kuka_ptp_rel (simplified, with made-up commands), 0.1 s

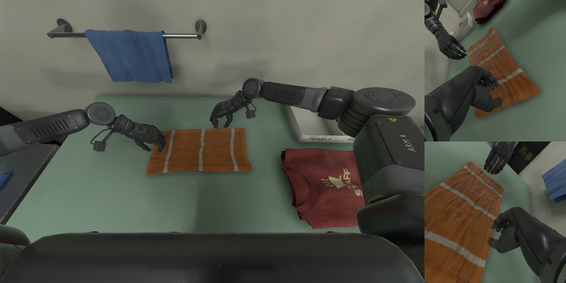R joints 85 29 -101 79 117 -47 -52, 505 -40 68, 1 3 -100, 4 100 3, 23, tips 15 28 124, 21 66 125, 4 66 125, -12 66 121, -27 68 110. L joints 84 68 -101 108 112 -51 -60, 381 246 63, 0 3 -100, -7 100 3, 27, tips 15 -26 124, 21 -68 125, 4 -68 125, -13 -68 121, -28 -71 110. Torso joints 298. Base. Head 0 54. Camera 82 1 576, 55 0 -84, 0 -100 0

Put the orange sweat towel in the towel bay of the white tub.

R: PTP_REL {A1 -0.05, A2 -2.42, A3 -0.19, A4 -1.25, A5 -0.52, A6 0.59, A7 1.37}
R: GRIP(28.3)
R: SET_thumb({thumb_x 0.0, thumb_y -1.5, thumb_z 0.0})
R: SET_index({index_x 0.0, index_y 1.3, index_z 0.0})
R: SET_middle({middle_x 0.0, middle_y 1.8, middle_z -0.1})
R: SET_ring({ring_x 0.1, ring_y 2.2, ring_z 0.0})
R: SET_little({little_x 0.1, little_y 2.0, little_z 0.0})
L: PTP_REL {A1 -0.56, A2 0.49, A3 -0.07, A4 2.32, A5 -0.81, A6 1.62, A7 1.38}
L: GRIP(31.2)
L: SET_thumb({thumb_x -0.1, thumb_y 1.8, thumb_z 0.0})
L: SET_index({index_x 0.0, index_y -1.5, index_z 0.0})
L: SET_middle({middle_x 0.0, middle_y -1.7, middle_z 0.0})
L: SET_ring({ring_x 0.0, ring_y -1.2, ring_z 0.0})
